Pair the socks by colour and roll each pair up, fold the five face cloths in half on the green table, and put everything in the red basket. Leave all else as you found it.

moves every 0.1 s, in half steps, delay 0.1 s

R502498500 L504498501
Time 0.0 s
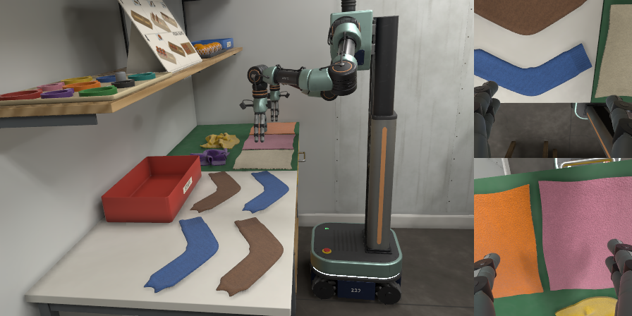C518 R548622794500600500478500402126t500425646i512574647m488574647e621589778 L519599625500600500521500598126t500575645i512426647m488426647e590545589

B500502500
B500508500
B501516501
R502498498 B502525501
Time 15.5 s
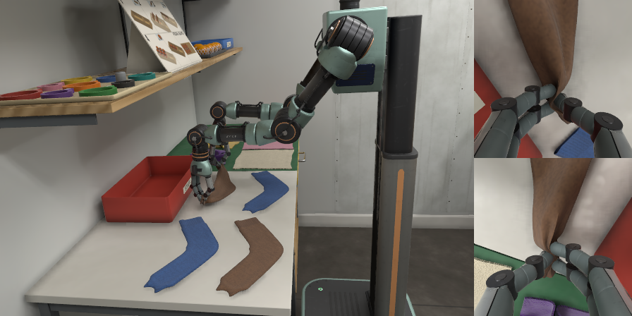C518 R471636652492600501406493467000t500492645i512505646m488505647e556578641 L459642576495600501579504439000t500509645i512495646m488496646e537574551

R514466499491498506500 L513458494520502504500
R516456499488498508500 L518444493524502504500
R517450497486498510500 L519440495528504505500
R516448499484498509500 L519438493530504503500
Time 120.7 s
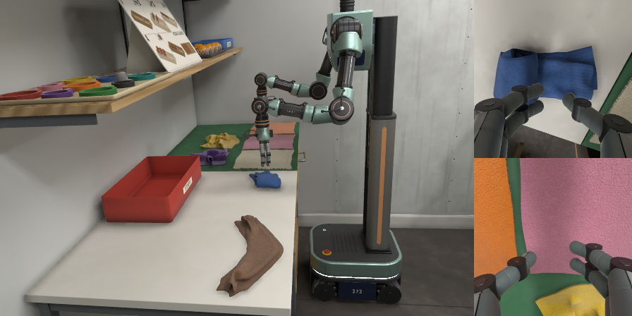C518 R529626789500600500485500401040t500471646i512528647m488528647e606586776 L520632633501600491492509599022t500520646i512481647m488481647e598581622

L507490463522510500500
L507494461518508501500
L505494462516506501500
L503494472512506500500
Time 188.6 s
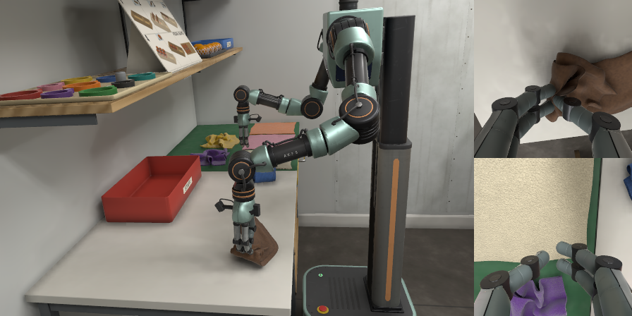C518 R502627685500600500483500401008t500487645i512512647m488511646e578586673 L498638479498600494540506591000t500509646i512495647m488495647e575556485

L510486522471494513500
L510490522472494511500
L510496524472496511500
L510500526472496511500
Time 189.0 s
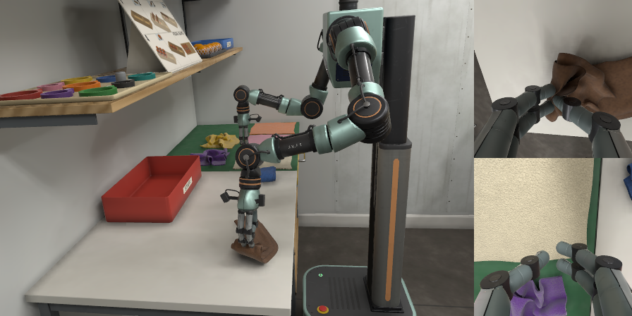C518 R502627685500600500483500401008t500487645i512512647m488511646e578586673 L499635482490596474535528589000t500509646i512495647m488495647e581557485

L511502528470494511500
L511506530470494511500
L511506530470496511500
L513508529470496511500
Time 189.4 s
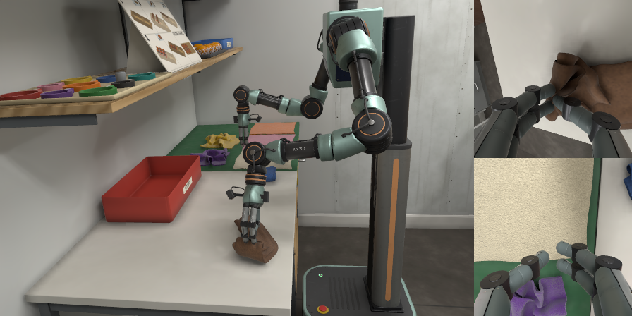C518 R501627685500600500483500401008t500487645i512512647m488511646e578586673 L501636487485589456530546583000t500509646i512495647m488495647e586569496

L511510528470496509500
L511516528472496509500
L510520526474498510500
L511520520479498506500
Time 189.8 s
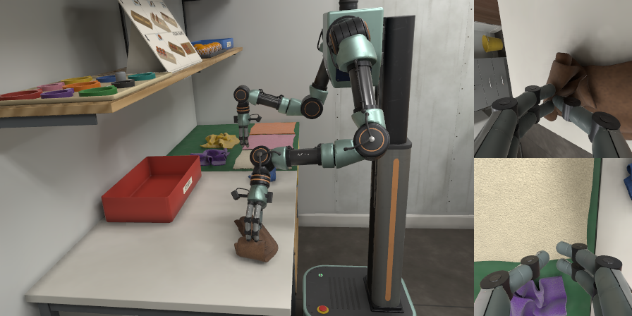C518 R501627685500600500483500401008t500487645i512512647m488511646e578586673 L503639493480575436522567571000t500508645i512495647m488495647e591581514

L507516516483500505500
L505510509489500504500
L503508505493500503500
L502502502
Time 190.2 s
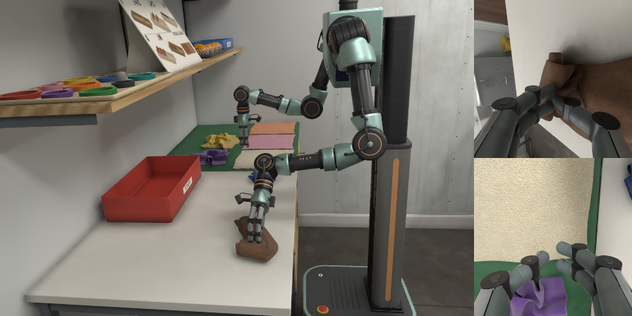C518 R501627685500600500483500401008t500487645i512512647m488511646e578586673 L504642496478566428520575563000t500508645i512495647m488495647e594586526

hold
hold
hold
L504498503
L505500507
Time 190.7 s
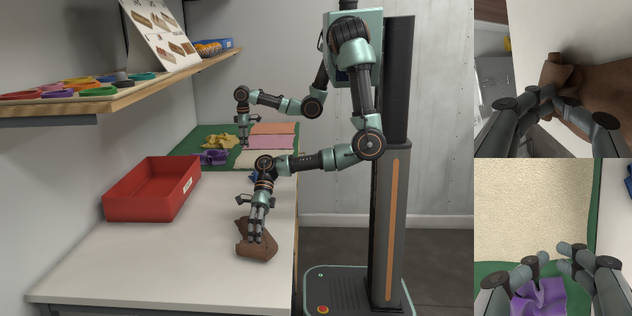C518 R501627685500600500483500401008t500487645i512512647m488511646e578586673 L504643497477564427519577561000t500508645i512495647m488495647e594586527

L506500511
L506500511
hold
hold
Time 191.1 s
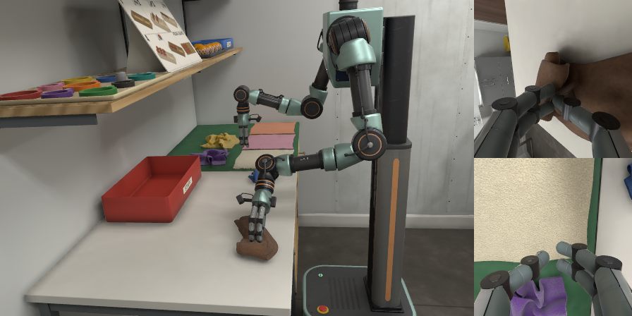C518 R501627685500600500483500401008t500487645i512512647m488511646e578586673 L505643499477564427519577561000t500508645i512495647m488495647e595587529

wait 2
L500496500t500493496i500505497m500505497
L500494502502500498500t500500499i500498499m500498499
L500492502504500499500t500509500i500490500m500489500
L502492500504500499500t500512500i500487500m500487500
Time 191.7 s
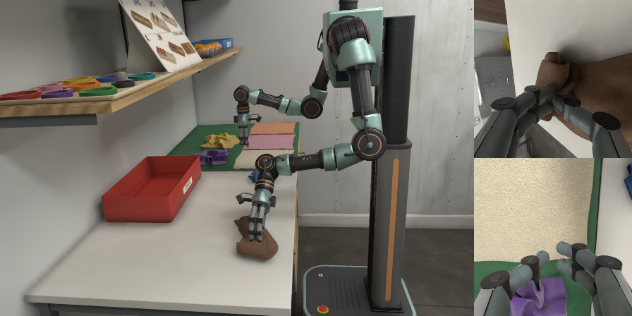C518 R501627685500600500483500401008t500487645i512512647m488511646e578586673 L505643499478565427519576562000t500508645i512494647m488494646e594587528

Lt500511500i500488500m500488500
L502498500502500500500t500506500i500493500m500494500
hold
hold
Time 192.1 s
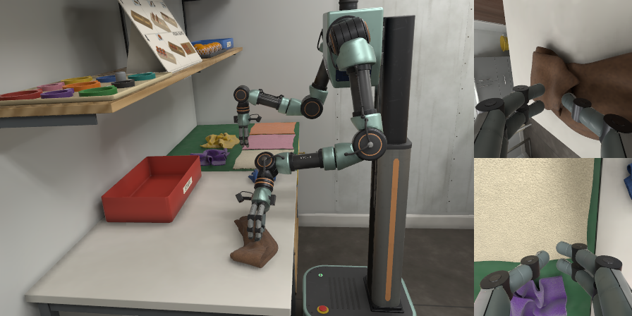C518 R501627685500600500483500401008t500487645i512512647m488511646e578586673 L505642499478566429520575563020t500519645i512482646m488482646e594586527

hold
hold
L502498502506498499500
L503498507513498496500
L506498513521500494500
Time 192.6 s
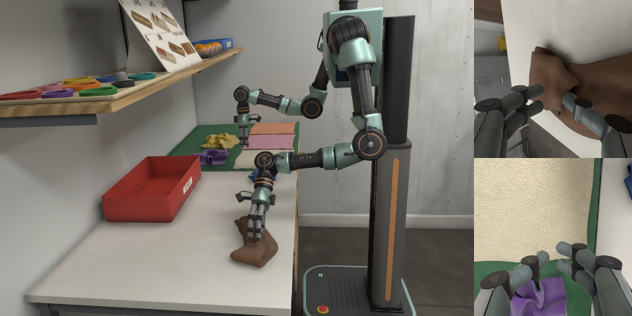C518 R502627685500600500483500401008t500487645i512512647m488511646e578586673 L505642499479569431520572566022t500521645i512481646m488481646e594586526

L507498518530500491500
L509498520532500490500
L508496522532500490500i500501500
L510494524532500490500
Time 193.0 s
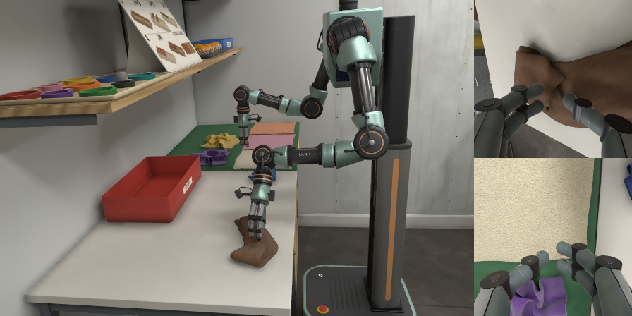C518 R501627685500600500483500401008t500487645i512512647m488511646e578586673 L506643503484583446524556579023t500521645i512480646m488481646e593584519

L508492524534500490500
L507490518532500491500
L505486509532500491500
L502474502530500491500
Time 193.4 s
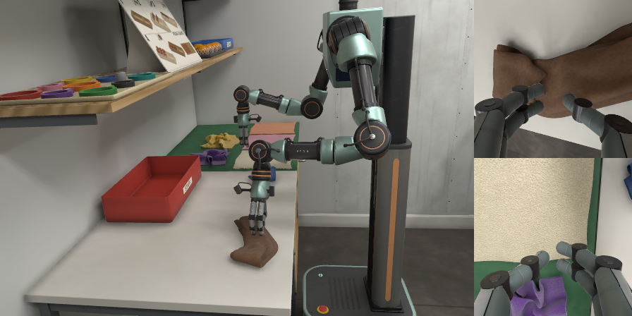C518 R501627685500600500483500401008t500487645i512512647m488511646e578586673 L508641508490594467527535590022t500521645i512481646m488481646e590578508

L499464496530500491500t500499500
L499460492528500491500
L500462490528500491500
L497470481528502491500
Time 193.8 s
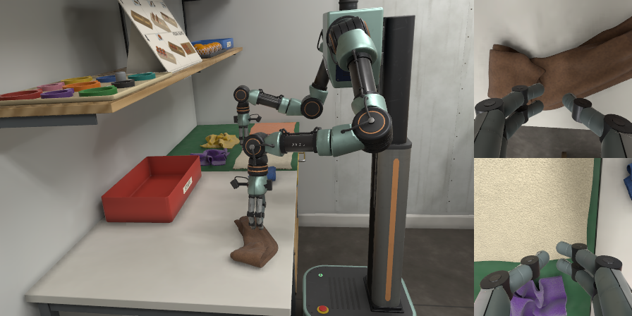C518 R501627685500600500483500401008t500487645i512512647m488511646e578586673 L507635507496599487529514595021t500520645i512481646m488481646e585566493

L493478472526504492500
L490486466521504494500
L490490464517502495500
L491492462515502495500
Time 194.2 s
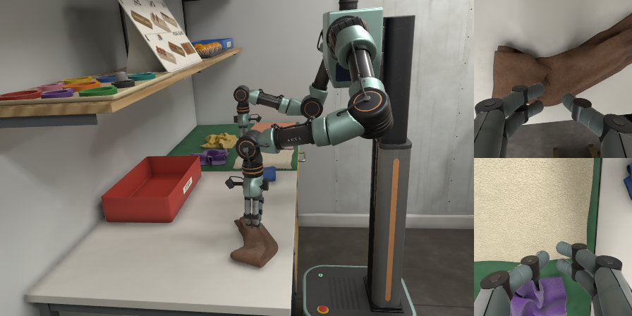C518 R501627685500600500483500401008t500487645i512512647m488511646e578586673 L506631501502600504531496595021t500520645i512481646m488481646e580552482

L490494464513502496500
L494496475511502498500
L499498486
L501498494
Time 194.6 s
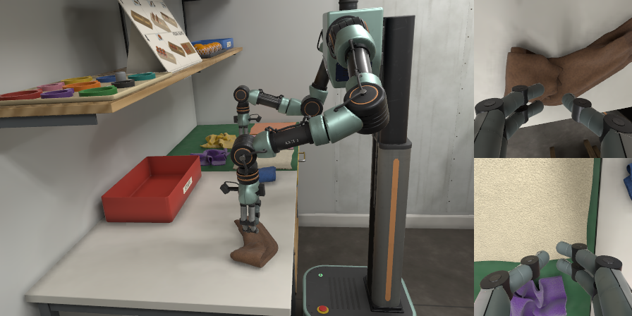C518 R501627685500600500483500401008t500487645i512512647m488511646e578586673 L504630495504599512532487594021t500520645i512481646m488481646e577548480

L500498498500500500500
L502498500
hold
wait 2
L504496503
